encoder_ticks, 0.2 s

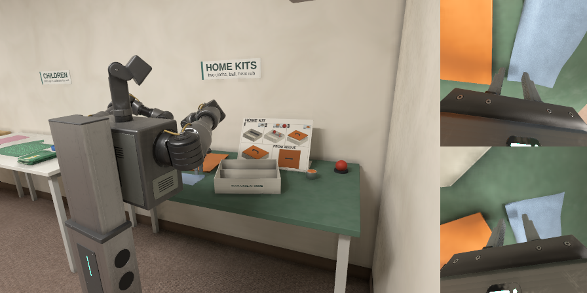R joints 101 -18 -118 62 -67 24 76, 542 80 35, -1 0 -100, -99 -10 1, 36. L joints 108 32 -125 104 -62 10 -105, 523 269 36, 0 0 -100, -99 -11 0, 36. Torso joints 650. Base. Camera -559 -820 594, 79 54 -29, 55 -83 -5
3196,1845,709,2751,1289,2318,2913,36,3280,2412,625,3226,1342,2157,855,36,650,0,0,2048

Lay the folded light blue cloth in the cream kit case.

3167,1842,697,2742,1303,2298,2911,36,3248,2410,620,3214,1358,2132,849,36,650,0,0,2048
